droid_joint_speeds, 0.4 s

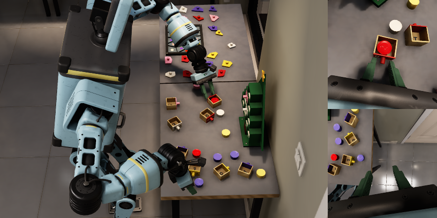R joints 75 96 -71 134 76 -63 27, 350 -401 200, 34 8 -94, 25 -97 0, 50. L joints 88 54 -112 100 84 -24 -17, 470 218 23, 28 -50 -82, -87 -49 0, 30. Torso joints 491. Base. Camera 283 -1342 1639, -1 67 -74, 100 -1 -3

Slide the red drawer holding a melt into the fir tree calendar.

[0.00, 0.00, 0.00, -0.01, 0.00, 0.00, 0.00, 0.54, -0.01, -0.02, 0.00, -0.02, -0.01, 0.01, 0.01, 0.73, 0.000, 0.000, 0.000, 0.000]
